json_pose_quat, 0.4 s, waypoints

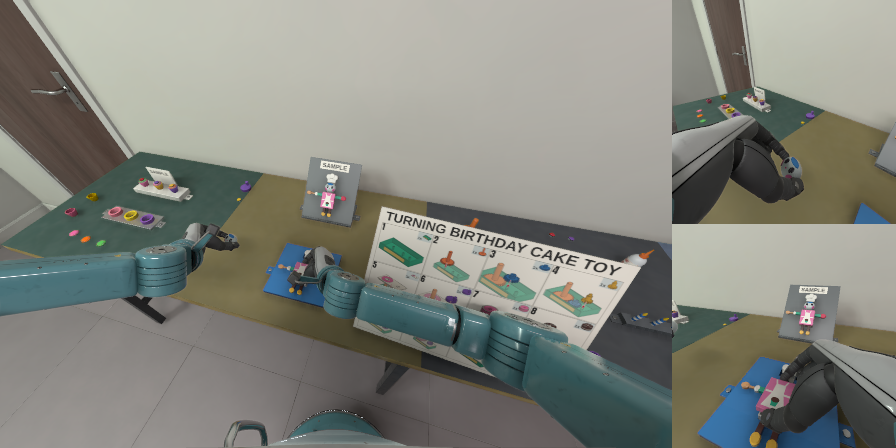R 479 89 46, 17 62 -77, 96 -27 0, 30, tips 15 14 124, 15 74 125, 6 43 65. L 519 270 122, 49 -42 -77, -65 -76 0, 19, tips 15 -23 125, 15 -70 126, 7 -44 65. Base. Head 0 48. Camera 139 0 604, 67 0 -74, 0 -100 0
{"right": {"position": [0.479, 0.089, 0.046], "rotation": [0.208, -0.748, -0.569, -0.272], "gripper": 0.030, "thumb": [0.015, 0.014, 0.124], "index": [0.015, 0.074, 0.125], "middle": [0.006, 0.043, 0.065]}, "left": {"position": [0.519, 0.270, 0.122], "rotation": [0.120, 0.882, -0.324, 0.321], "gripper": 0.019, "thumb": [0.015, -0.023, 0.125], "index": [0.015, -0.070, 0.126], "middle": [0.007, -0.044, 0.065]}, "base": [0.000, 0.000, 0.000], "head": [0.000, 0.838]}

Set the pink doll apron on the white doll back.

{"right": {"position": [0.480, 0.088, 0.038], "rotation": [0.212, -0.745, -0.571, -0.273], "gripper": 0.015, "thumb": [0.015, 0.022, 0.124], "index": [0.016, 0.068, 0.125]}, "left": {"gripper": 0.004, "thumb": [0.015, -0.030, 0.123], "index": [0.016, -0.063, 0.124]}, "head": [0.001, 0.838]}
